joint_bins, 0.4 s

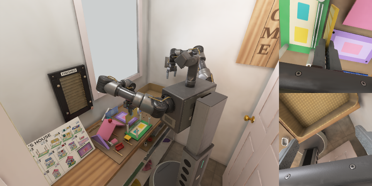R joints 132 34 -135 85 -75 35 131, 564 -387 341, 0 0 -100, 0 -100 0, 110. L joints 112 38 -118 129 -69 4 107, 422 258 182, 0 1 -100, 94 33 1, 4. Torso joints 761. Base. Camera -433 737 924, 73 -49 -48, -57 -82 -1

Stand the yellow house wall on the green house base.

128 129 128 129 128 128 128 255 98 123 122 119 136 99 123 0 128 128 128 128
